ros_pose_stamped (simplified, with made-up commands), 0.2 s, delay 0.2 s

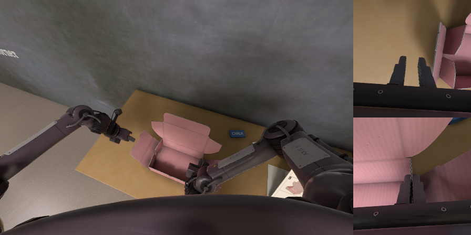R 354 -149 64, 74 -33 -59, -41 -91 0, 2. L 476 211 122, 12 -32 -94, -41 -88 25, 20. Base. Camera 128 -3 802, 57 -4 -82, -7 -100 0
right_pose: {position: {x: 0.3536, y: -0.1491, z: 0.0639}, orientation: {x: 0.872, y: -0.186, z: 0.442, w: 0.095}}
right_gripper: {position: 0.0022}
left_pose: {position: {x: 0.4757, y: 0.2111, z: 0.1218}, orientation: {x: 0.964, y: -0.201, z: 0.091, w: 0.147}}
left_gripper: {position: 0.0202}
base: {forward: 0.0000, left: 0.0000, turn_left: 0.000}

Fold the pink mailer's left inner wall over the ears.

right_pose: {position: {x: 0.3542, y: -0.1489, z: 0.0621}, orientation: {x: 0.869, y: -0.183, z: 0.450, w: 0.097}}
right_gripper: {position: 0.0002}
left_pose: {position: {x: 0.4480, y: 0.1686, z: 0.1313}, orientation: {x: 0.960, y: -0.194, z: 0.132, w: 0.151}}
left_gripper: {position: 0.0402}
